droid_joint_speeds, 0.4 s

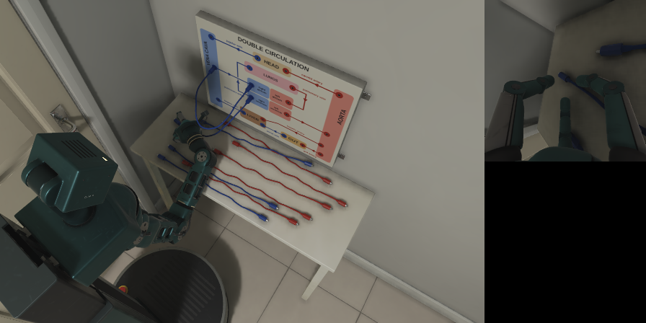R joints -14 14 97 81 -56 113, 525 306 41, 29 77 -57, -21 -53 -82, 42, tips 0 -29 153, 25 15 152, -25 15 152. Torso joints 460. Base. Camera 30 -455 1262, 37 33 -87, 64 -76 -2

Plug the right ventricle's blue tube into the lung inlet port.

[-0.05, 0.03, -0.10, 0.02, 0.06, -0.07, 0.74, 0.000, 0.007, 0.000, -0.006, -0.002, 0.000, 0.006, -0.002, 0.000, 0.000, 0.000, 0.000, 0.000]
